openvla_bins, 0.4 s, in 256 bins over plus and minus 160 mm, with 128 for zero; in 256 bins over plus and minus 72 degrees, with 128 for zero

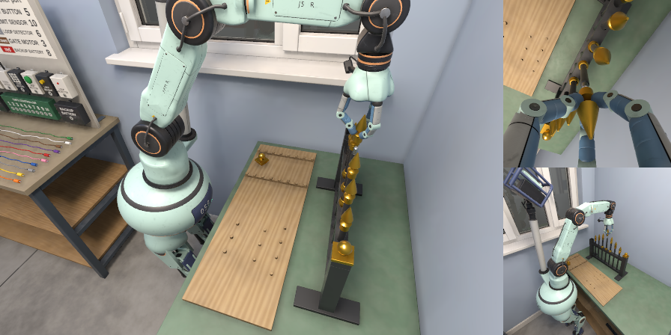R 249 -86 628, 11 74 66, 95 13 -30, 11, tips 0 -14 145, 13 7 146, -11 6 146. Base. Camera 787, -5 -74 -67

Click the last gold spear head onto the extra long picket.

128 134 131 126 129 127 0 128 128 128 128 128 128 128 128 128 128 128 128
